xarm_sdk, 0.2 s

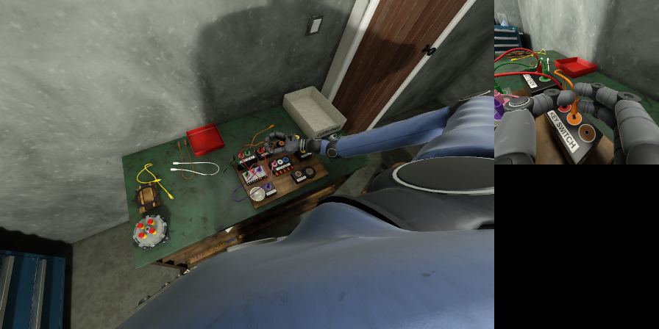R 667 -381 931, 62 74 -25, 77 -64 4, 0, tips 0 -13 159, 15 4 161, -15 12 161. Base. Head -24 58. Camera 118 -38 1742, 48 -21 -85, -40 -92 0
arm.set_servo_cartesian([666.8, -381.2, 931.2, 171.2, -75.4, 59.0])
arm.set_gripper_position(0)
arm.move_thumb(0.0, -13.4, 159.0)
arm.move_index(15.2, 4.4, 160.8)
arm.move_middle(-15.2, 11.6, 160.9)
base.move(0.0, 0.0, 0.0)
head.move(-23.6, 58.0)

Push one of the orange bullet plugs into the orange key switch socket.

arm.set_servo_cartesian([666.4, -382.1, 928.8, 171.1, -75.1, 58.8])
arm.move_thumb(0.0, -9.2, 156.7)
arm.move_index(15.2, 1.0, 159.0)
arm.move_middle(-15.2, 7.5, 159.0)
base.move(0.1, 0.0, 0.0)
